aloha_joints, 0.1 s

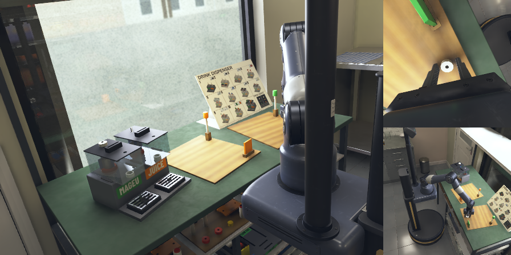R joints 51 66 61 0 53 -119, 418 -445 23, -1 0 -100, -93 37 1, 44. Torso joints 586. Base. Camera -357 668 620, 75 -55 -37, -62 -77 -13
[0.892, 1.160, 1.060, -0.006, 0.926, -2.077, 0.40, 0.586, 0.000, 0.000, 0.000]

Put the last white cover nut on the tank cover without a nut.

[0.893, 1.160, 1.058, -0.006, 0.929, -2.078, 0.03, 0.586, 0.000, 0.000, 0.000]
